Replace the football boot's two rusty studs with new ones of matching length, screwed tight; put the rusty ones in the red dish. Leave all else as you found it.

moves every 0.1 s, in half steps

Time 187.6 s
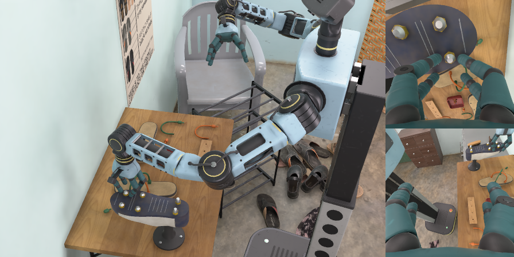C542 R528731603499551414403519512112t519434631i519566631m481566631r481434631e597733666 L445790501499600500410499544024t518519631i519480631m481473633r481528633e515734468

Lm500496500r500504500
Lm500496500r500504500
Lm500496500r500504500
L504490501m500490500r500510500
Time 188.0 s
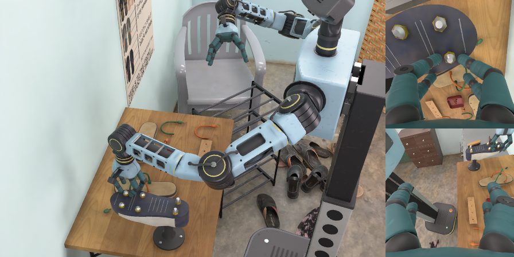C542 R528731603499551414403519512112t519434631i519566631m481566631r481434631e597733666 L445790501499600500410499544024t518519631i519480631m481468633r481532633e515734468

L504474501m500490500r500510500
L500468500500486500500m500490500r500510500
L495476503500458500500m500490499r500510499
L491486503501432498500m500490499r500510499
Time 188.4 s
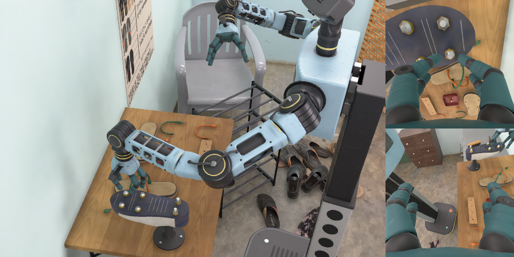C542 R528731603499551414403519512112t519434631i519566631m481566631r481434631e597733666 L445786501499600500405500532024t518519631i519480631m481457633r481544633e515733468

L489494503501416498500m500490499r500510499
L489498501500412500500m500490498r500510498
L490498499500410500500m500490498r500510498
L490498499500410500500m500490498r500510498
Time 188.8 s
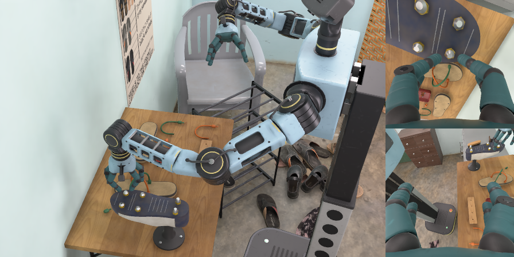C542 R528731603499551414403519512112t519434631i519566631m481566631r481434631e597733666 L442786501500600500401500484024t518519631i519480631m481446631r481555631e513733471

L489498496500408500500m500490497r500510497
L489500494500408500500m500490497r500510497
L490498492499408502500m500490497r500510497
L491498491499408502500m500490496r500510496
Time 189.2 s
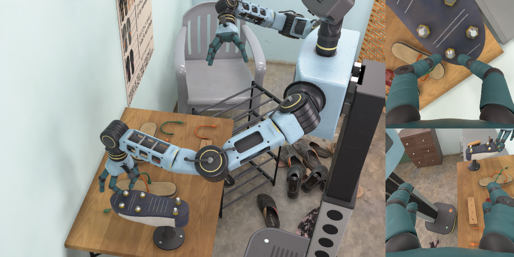C542 R528731603499551414403519513112t519434631i519566631m481566631r481434631e597733666 L440786500500600501418500443024t518519631i519480631m481436628r481565628e512733473

L493498489500408500500m500492497r500509496
L494498487500410500500m500493497r500508497e496506518
L496498486500410500500r500505498
L498500487500410500500m500496499r500504499
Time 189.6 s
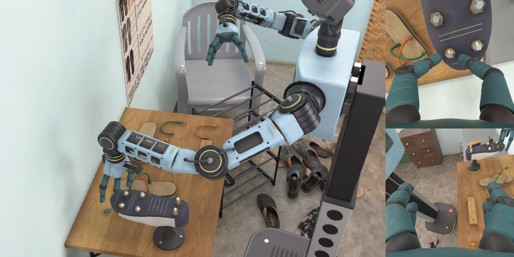C542 R528731603499551414403519512112t519434631i519566631m481566631r481434631e597733666 L439786498500600500462500407024t518519631i519480631m481427625r481574625e512734475

L501500485500408500500r500504499
L501500485500408500500m500497499
L503498484500408500500m500497499r500504498
L505502485500408500500m500497499r500504498
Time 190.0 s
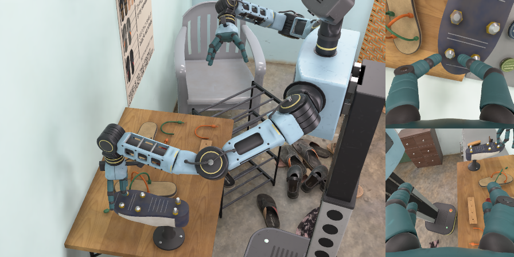C542 R528731603499551414403519512112t519434631i519566631m481566631r481434631e597733666 L438786496500600501513501401024t518519631i519480631m481424624r481578623e512734475

L507508485500408500500m500497499r500504498
L509516486498410499500m500497499
L511520487500410500500m500497499r500503498
L510516489500424500500m500497499r500503498
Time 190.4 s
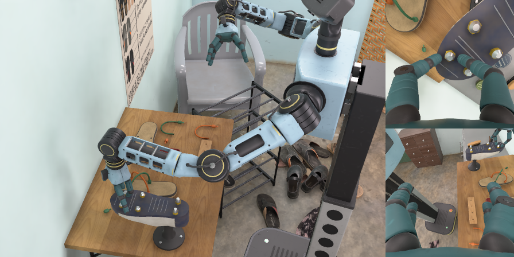C542 R528731603499551414403519512112t519434631i519566631m481566631r481434631e597733666 L439788494500600500555500416024t518519631i519480631m481421623r481582622e513736474

L509510492500450500500m500497498
Lm500497498r500502499
Lm500497498
Lm500498499r500501499
